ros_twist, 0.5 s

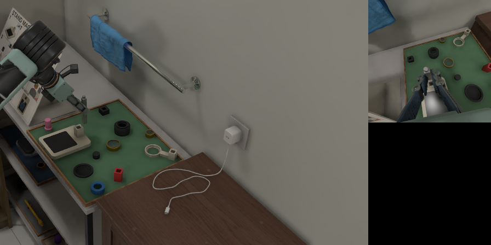R 577 211 888, 58 -5 -81, -9 -100 0, 13. Base. Camera -187 -983 1933, 58 54 -61, 73 -68 9

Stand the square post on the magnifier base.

twist: {linear: {x: -0.028, y: 0.022, z: -0.026}, angular: {x: 0.00, y: 0.00, z: 0.00}}
gripper: {position: 0.008}
cmd_vel: {linear: {x: 0.000, y: 0.000}, angular: {z: 0.000}}
